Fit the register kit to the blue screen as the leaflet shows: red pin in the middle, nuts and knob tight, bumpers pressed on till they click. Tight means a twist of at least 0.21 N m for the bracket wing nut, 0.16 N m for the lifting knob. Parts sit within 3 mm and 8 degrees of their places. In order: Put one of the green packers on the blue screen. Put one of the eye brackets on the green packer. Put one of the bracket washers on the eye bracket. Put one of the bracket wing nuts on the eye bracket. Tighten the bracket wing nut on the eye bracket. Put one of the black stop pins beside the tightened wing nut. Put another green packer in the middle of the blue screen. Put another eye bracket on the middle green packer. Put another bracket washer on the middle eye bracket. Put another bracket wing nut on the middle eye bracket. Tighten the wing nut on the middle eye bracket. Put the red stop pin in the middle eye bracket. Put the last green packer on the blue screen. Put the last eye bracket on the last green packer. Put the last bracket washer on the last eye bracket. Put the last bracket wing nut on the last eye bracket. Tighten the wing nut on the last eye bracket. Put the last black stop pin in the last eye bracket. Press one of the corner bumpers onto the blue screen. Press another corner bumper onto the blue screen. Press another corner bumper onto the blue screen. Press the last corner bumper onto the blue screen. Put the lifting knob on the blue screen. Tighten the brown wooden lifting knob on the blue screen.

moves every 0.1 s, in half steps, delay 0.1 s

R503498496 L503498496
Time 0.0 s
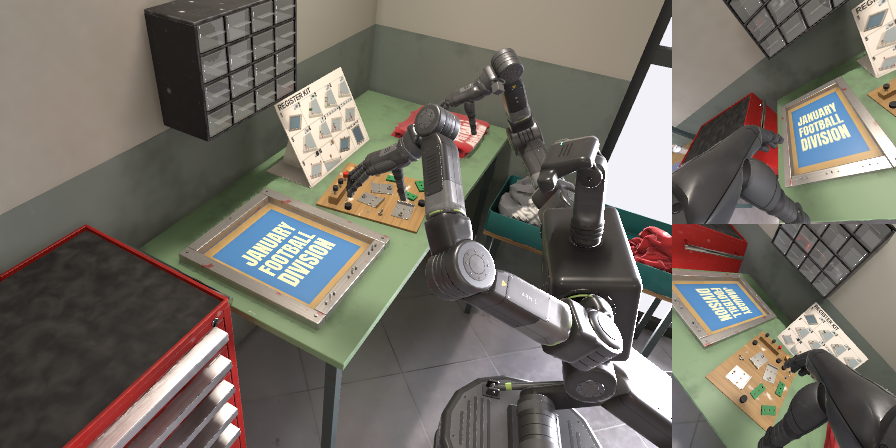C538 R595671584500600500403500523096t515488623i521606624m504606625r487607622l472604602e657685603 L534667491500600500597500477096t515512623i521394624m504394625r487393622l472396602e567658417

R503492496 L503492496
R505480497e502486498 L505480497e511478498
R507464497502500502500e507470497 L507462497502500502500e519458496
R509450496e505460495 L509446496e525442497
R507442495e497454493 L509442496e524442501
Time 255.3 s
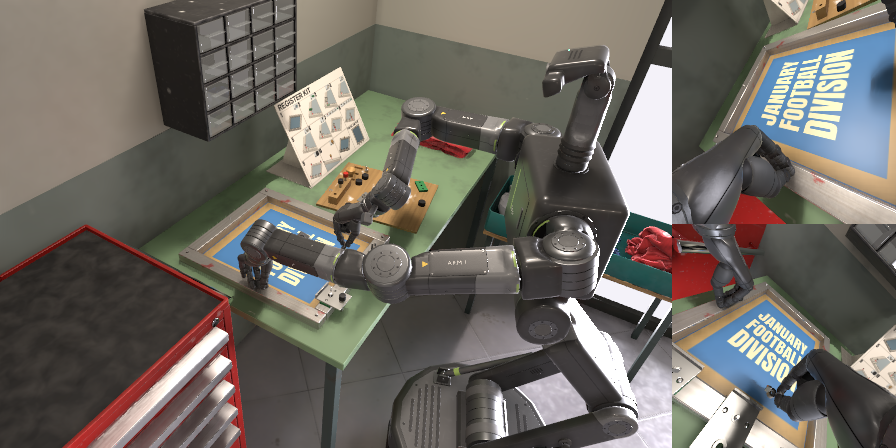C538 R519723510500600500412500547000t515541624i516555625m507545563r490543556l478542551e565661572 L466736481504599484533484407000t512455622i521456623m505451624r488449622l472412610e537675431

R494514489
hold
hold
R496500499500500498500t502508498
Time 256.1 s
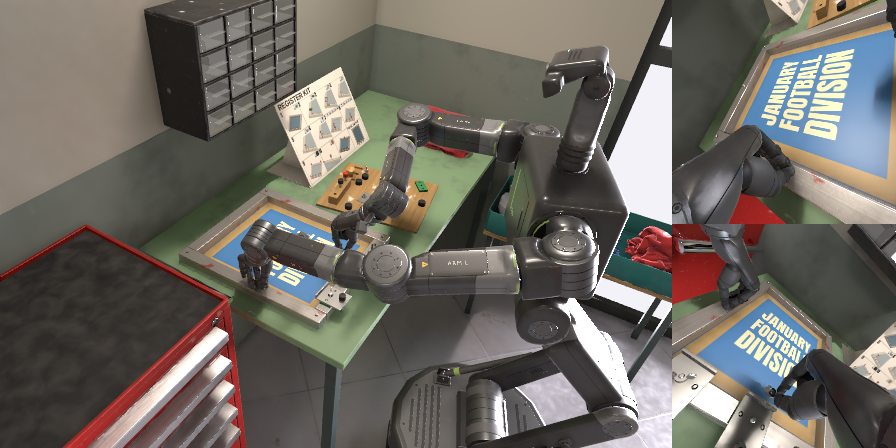C538 R518725506500600500413500550000t515541625i516555625m507545563r490543556l478542551e563662568 L466736481504599484533484407000t512455622i521456623m505451624r488449622l472412610e537675431

hold
hold
hold
R498502502
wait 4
R508500491500502500500
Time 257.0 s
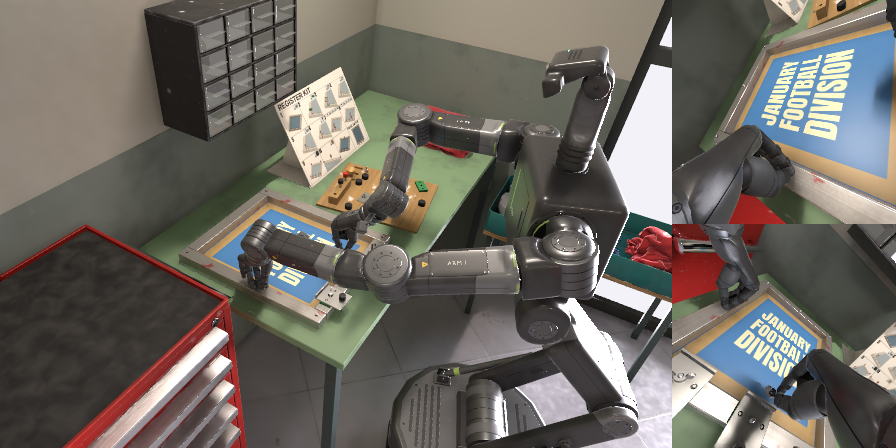C538 R518725507500600500413500550000t515541625i516555625m507545563r490543556l478542551e563662568 L466736481504599484533484407000t512455622i521456623m505451624r488449622l472412610e537675431

R520502483
R527504479500502500500
R524506482
R519508485
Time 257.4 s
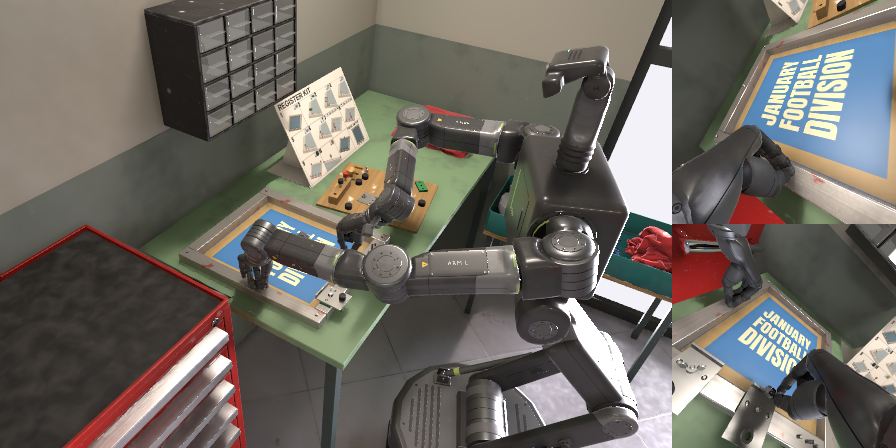C538 R522726504500600500414500551000t515541625i516555625m507545563r490543556l478542551e562663567 L466736481504599484533484407000t512455622i521456623m505451624r488449622l472412610e537675431

R516510489
R512512490
R505512493500502498500
hold
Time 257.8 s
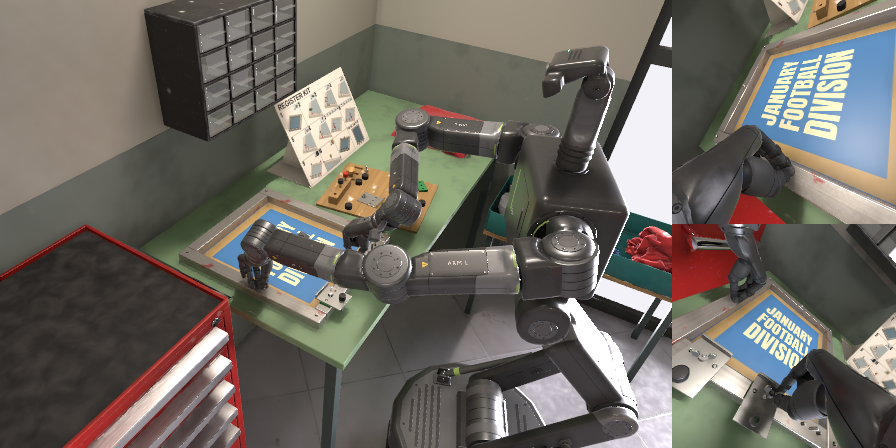C538 R525727502500600500414500551000t515541625i516555625m507545563r490543556l478542551e562665565 L466736481504599484533484407000t512455622i521456623m505451624r488449622l472412610e537675431

hold
R498502500
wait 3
R496504499
R496506499
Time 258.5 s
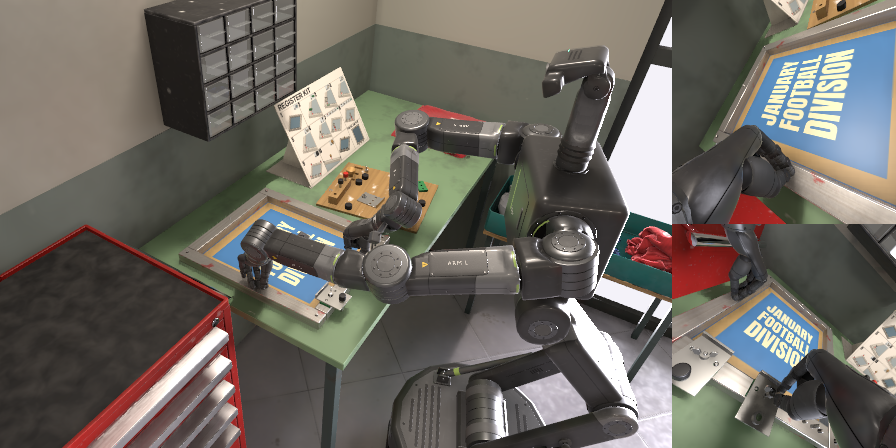C538 R526728502500600500414500552000t515541625i516555625m507545563r490543556l478542551e562666565 L466736481504599484533484407000t512455622i521456623m505451624r488449622l472412610e537675431

R496510499
R496510499e500498500
hold
hold
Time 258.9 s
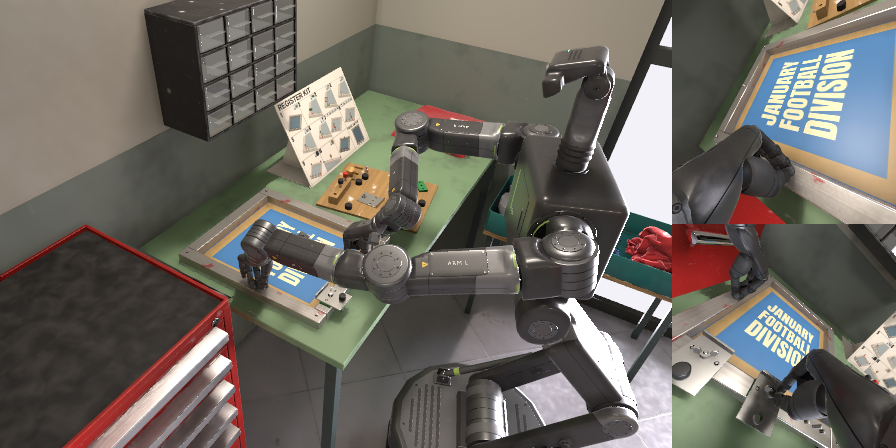C538 R526729502500600500414500552000t515541625i516555625m507545563r490543556l478542551e562666564 L466736481504599484533484407000t512455622i521456623m505451624r488449622l472412610e537675431

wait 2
R496502499
R496504499
R496508499
hold
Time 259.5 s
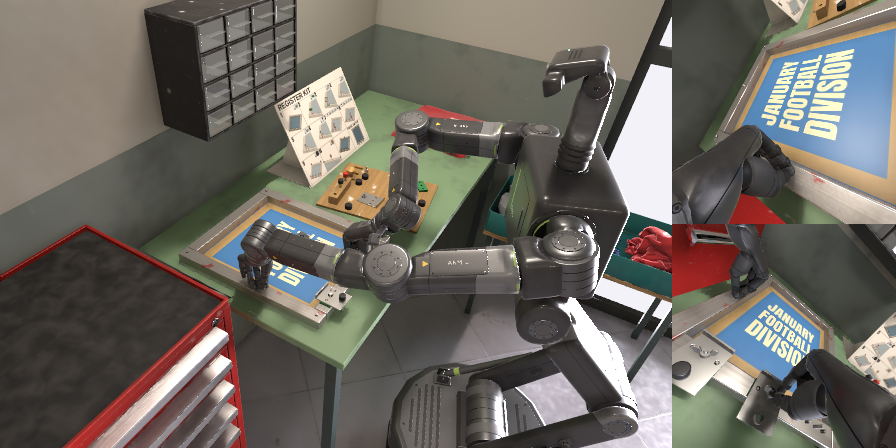C538 R526730502500600500414500552000t515541625i516555625m507545563r490543556l478542551e562666564 L466736481504599484533484407000t512455622i521456623m505451624r488449622l472412610e537675431

hold
R496502499500500500500
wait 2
Rt501505499i501496499
Rt500499500i500499500
Ri500501500
Rt500498500i500502500
Rt500498500
Rt500497500i499503500
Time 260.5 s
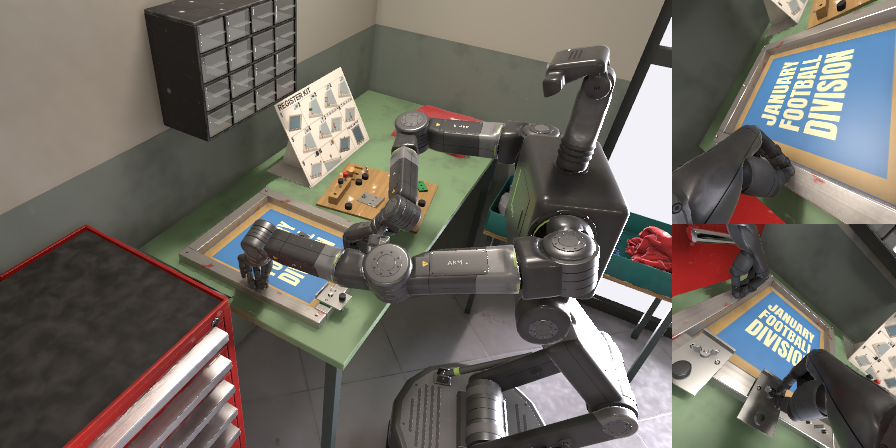C538 R526730502500600500414500552000t515539625i516556626m507545563r490543556l478542551e562666564 L466736481504599484533484407000t512455622i521456623m505451624r488449622l472412610e537675431

Rt500492500i499507500m500499504r500498504l501498502
Ri499506500r500499503l501498503
Rm500499508r500498507l501498506
Rm500500505r500500504
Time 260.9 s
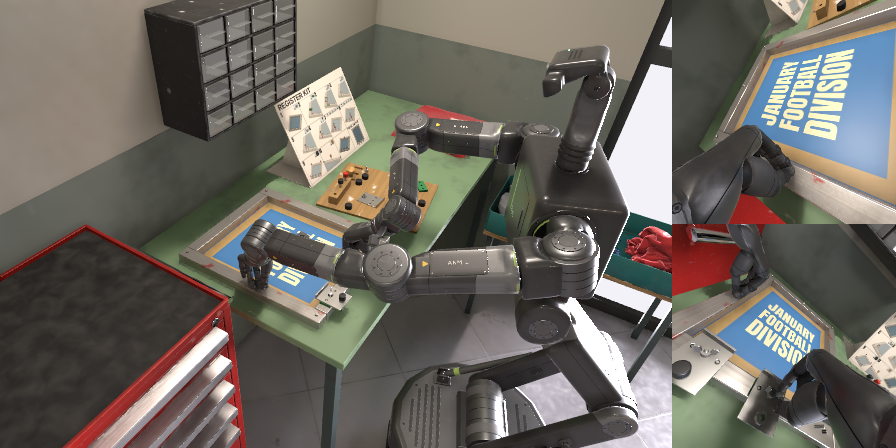C538 R526731502500600500414500552005t515532625i516561625m507544566r490542558l479540553e562667564 L466736481504599484533484407000t512455622i521456623m505451624r488449622l472412610e537675431

Rm500501504r500500504l500499503
Rm500500502r500500502l500500502
Rm499500502r500500502l500500502
hold
R498496500m500500502r500500501
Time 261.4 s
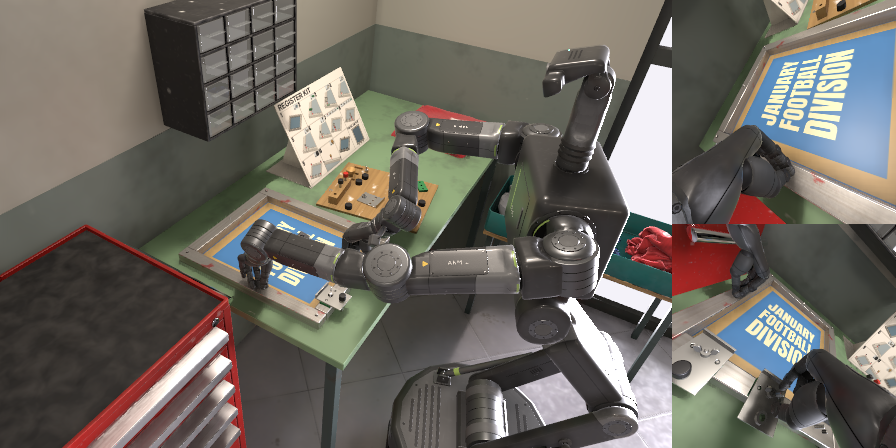C538 R526731501500600500414500552008t515530625i515563626m506544572r490541564l478539559e562667564 L466736481504599484533484407000t512455622i521456623m505451624r488449622l472412610e537675431

R498490500r500499501
R496490501
R496494501m500500501r500499501
hold
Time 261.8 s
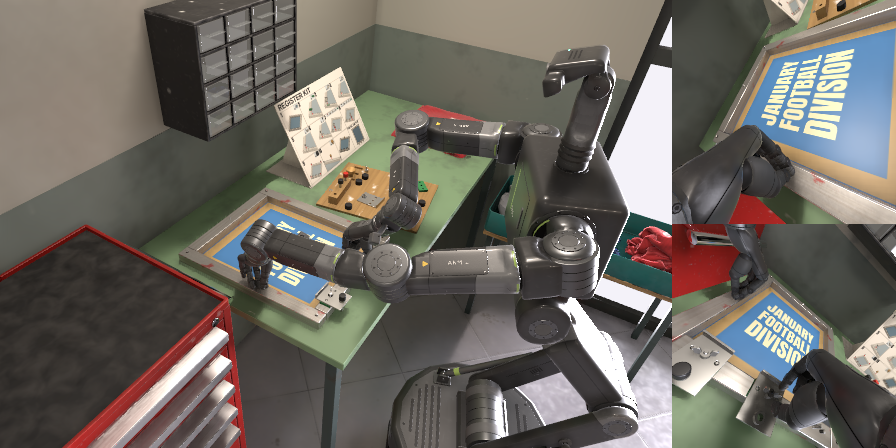C538 R526729502500600500414500552008t515530625i515563626m507544574r490541565l478539559e562666564 L466736481504599484533484407000t512455622i521456623m505451624r488449622l472412610e537675431

hold
hold
R496474499 L504514489
R496452499 L504494489
R496454499 L504490489
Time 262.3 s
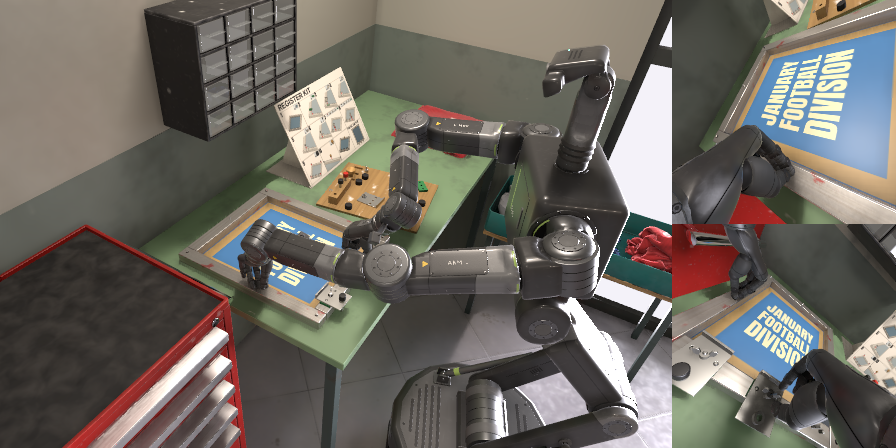C538 R526728502500600500414500552008t515530625i515563626m507544574r490540566l478539559e562665565 L466736481505599484533483407000t512455622i521455623m505451624r488449622l472412610e537675431

hold
Lt509465477i498519489
R506498499
L504496501
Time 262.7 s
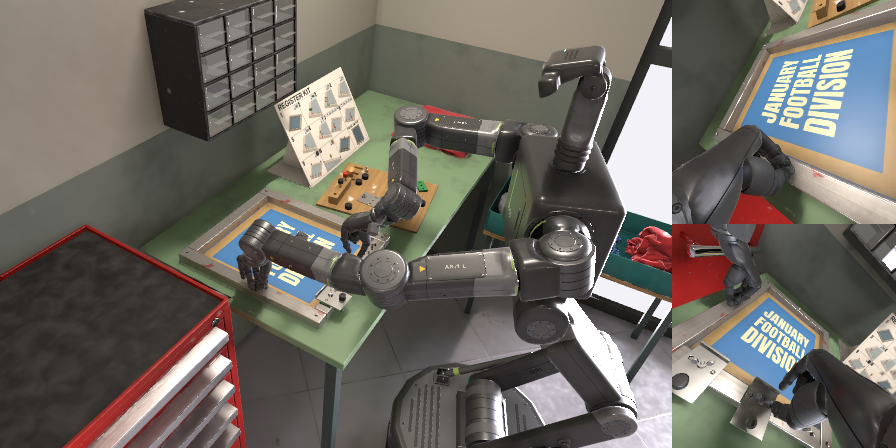C538 R525722502500600500414500552008t515530625i515563626m507544574r490540566l478539559e562662565 L466735480506598483533482407000t512453622i521454624m505449625r488449622l472412610e536675428

hold
hold
R504500499
R506498499
